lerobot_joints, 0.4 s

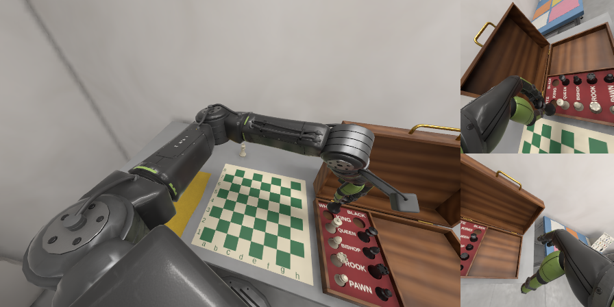R joints 106 78 -62 107 88 -98 28, 411 -396 350, 0 0 -100, 100 0 0, 96, tips 15 -12 123, 21 106 124, 4 106 125, -13 107 122, -28 104 102. L joints 87 18 -79 108 60 -79 54, 448 -61 167, 0 1 -100, -82 58 0, 9, tips 14 -33 124, 24 -57 126, 6 -56 125, -10 -43 56, -22 -42 51. Torso joints 344. Base. Head 37 43. Camera 88 48 538, 58 44 -68, 60 -80 0
{"right_j1.pos": 105.5, "right_j2.pos": 78.0, "right_j3.pos": -61.7, "right_j4.pos": 106.8, "right_j5.pos": 87.9, "right_j6.pos": -98.2, "right_j7.pos": 27.6, "right_grip.pos": 100, "right_thumb_x.pos": 14.9, "right_thumb_y.pos": -12.0, "right_thumb_z.pos": 123.1, "right_index_x.pos": 21.1, "right_index_y.pos": 105.6, "right_index_z.pos": 124.2, "right_middle_x.pos": 3.9, "right_middle_y.pos": 106.3, "right_middle_z.pos": 125.3, "right_ring_x.pos": -12.6, "right_ring_y.pos": 106.7, "right_ring_z.pos": 121.6, "right_little_x.pos": -28.1, "right_little_y.pos": 104.4, "right_little_z.pos": 102.2, "left_j1.pos": 86.8, "left_j2.pos": 18.1, "left_j3.pos": -78.7, "left_j4.pos": 108.0, "left_j5.pos": 60.1, "left_j6.pos": -79.2, "left_j7.pos": 54.3, "left_grip.pos": 9, "left_thumb_x.pos": 14.2, "left_thumb_y.pos": -32.6, "left_thumb_z.pos": 123.9, "left_index_x.pos": 24.4, "left_index_y.pos": -57.2, "left_index_z.pos": 125.5, "left_middle_x.pos": 6.3, "left_middle_y.pos": -55.7, "left_middle_z.pos": 125.1, "left_ring_x.pos": -10.0, "left_ring_y.pos": -42.6, "left_ring_z.pos": 56.1, "left_little_x.pos": -22.0, "left_little_y.pos": -42.0, "left_little_z.pos": 50.9, "t1.pos": 344.3, "forward.pos": 0.0, "left.pos": 0.0, "turn_left.pos": 0.0, "pan.pos": 37.1, "tilt.pos": 43.1}

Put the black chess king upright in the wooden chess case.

{"right_j1.pos": 105.6, "right_j2.pos": 78.0, "right_j3.pos": -61.7, "right_j4.pos": 106.9, "right_j5.pos": 87.9, "right_j6.pos": -98.3, "right_j7.pos": 27.7, "right_grip.pos": 100, "right_thumb_x.pos": 14.9, "right_thumb_y.pos": -12.0, "right_thumb_z.pos": 123.1, "right_index_x.pos": 21.1, "right_index_y.pos": 105.6, "right_index_z.pos": 124.3, "right_middle_x.pos": 3.9, "right_middle_y.pos": 106.3, "right_middle_z.pos": 125.3, "right_ring_x.pos": -12.6, "right_ring_y.pos": 106.7, "right_ring_z.pos": 121.6, "right_little_x.pos": -28.2, "right_little_y.pos": 104.3, "right_little_z.pos": 102.2, "left_j1.pos": 86.6, "left_j2.pos": 3.3, "left_j3.pos": -79.9, "left_j4.pos": 86.7, "left_j5.pos": 57.1, "left_j6.pos": -75.6, "left_j7.pos": 50.8, "left_grip.pos": 0, "left_thumb_x.pos": 16.0, "left_thumb_y.pos": -39.8, "left_thumb_z.pos": 122.1, "left_index_x.pos": 23.1, "left_index_y.pos": -51.4, "left_index_z.pos": 123.6, "left_middle_x.pos": 6.2, "left_middle_y.pos": -53.1, "left_middle_z.pos": 123.9, "left_ring_x.pos": -10.2, "left_ring_y.pos": -42.7, "left_ring_z.pos": 56.0, "left_little_x.pos": -21.7, "left_little_y.pos": -42.2, "left_little_z.pos": 50.8, "t1.pos": 344.3, "forward.pos": 0.0, "left.pos": -0.1, "turn_left.pos": 0.0, "pan.pos": 37.1, "tilt.pos": 43.1}
